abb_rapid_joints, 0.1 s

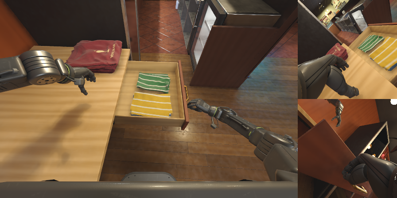R joints 33 42 -65 46 -2 60 48, 526 -244 684, 38 61 -69, 36 59 72, 0, tips 12 39 103, 19 44 106, 3 43 105, -10 42 102, -23 44 92. L joints 115 72 -120 129 60 -57 59, 469 247 941, 0 0 -100, -99 15 0, 59, tips 12 -4 105, 18 -75 105, 3 -75 105, -11 -76 102, -23 -76 91. Torso joints 671. Base. Head 0 54. Camera 126 0 1331, 58 0 -81, 0 -100 0
T_ROB_R: MoveAbsJ [32.9,41.8,-65.0,46.0,-2.5,60.3,47.7], vmax, fine, tool0;
T_ROB_R: g_MoveTo 0.0;
T_ROB_R: Set_thumb [11.7,38.8,102.6];
T_ROB_R: Set_index [19.0,44.3,105.6];
T_ROB_R: Set_middle [3.3,42.8,105.2];
T_ROB_R: Set_ring [-10.4,42.3,101.9];
T_ROB_R: Set_little [-23.3,43.9,91.7];
T_ROB_L: MoveAbsJ [114.6,71.9,-120.1,129.2,60.0,-56.7,58.7], vmax, fine, tool0;
T_ROB_L: g_MoveTo 58.8;
T_ROB_L: Set_thumb [12.5,-3.7,104.8];
T_ROB_L: Set_index [18.0,-75.0,105.4];
T_ROB_L: Set_middle [3.1,-75.3,105.3];
T_ROB_L: Set_ring [-10.9,-75.8,102.4];
T_ROB_L: Set_little [-22.7,-76.3,91.2];
Set_torso [670.8];
Set_base [0.0,0.0,0.0];
Set_head [0.0,54.4];

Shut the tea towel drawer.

T_ROB_R: MoveAbsJ [32.7,41.8,-65.0,46.3,-2.5,59.9,47.6], vmax, fine, tool0;
T_ROB_R: Set_thumb [11.8,39.5,102.0];
T_ROB_R: Set_index [18.1,41.9,104.9];
T_ROB_R: Set_middle [3.6,42.1,104.9];
T_ROB_R: Set_ring [-10.4,42.2,101.9];
T_ROB_L: MoveAbsJ [114.6,72.0,-120.1,129.2,60.1,-56.8,58.6], vmax, fine, tool0;
T_ROB_L: g_MoveTo 58.9;
T_ROB_L: Set_thumb [12.5,-3.4,104.8];
T_ROB_L: Set_index [17.9,-75.1,105.4];
T_ROB_L: Set_middle [3.1,-74.7,105.4];
T_ROB_L: Set_ring [-10.8,-76.0,102.4];
T_ROB_L: Set_little [-22.8,-76.3,91.6];
Set_head [-0.1,54.4];
